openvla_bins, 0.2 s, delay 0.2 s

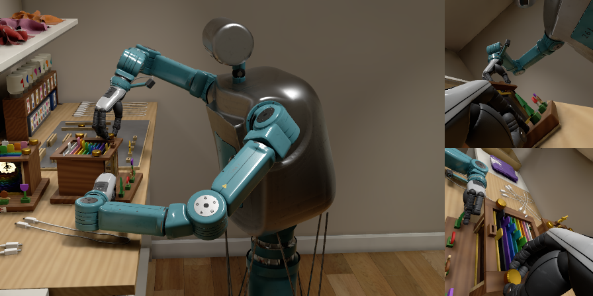R -333 -43 1773, 0 95 30, -66 23 -72, 17, tips 15 31 124, 24 64 125, 7 63 125. L -299 132 1627, -1 38 93, 0 93 -38, 0, tips 21 -44 81, 17 -50 125, 6 -44 75. Base. Camera 638, 1 -96 -30

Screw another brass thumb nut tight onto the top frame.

128 128 127 127 209 154 9 127 121 130 129 131 129 129 133 130 128 128 128 128 128 128 0 128 128 128 128 128 128 128 128 128 128 128 128
